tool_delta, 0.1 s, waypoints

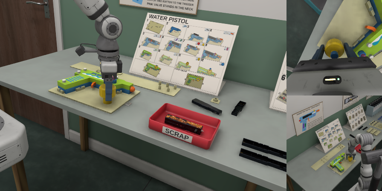R -96 359 734, 0 100 0, -22 0 98, 66. Base. Camera 397, 3 44 90, 100 -8 0

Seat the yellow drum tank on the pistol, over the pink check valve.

R500500501500500501478 B500500500
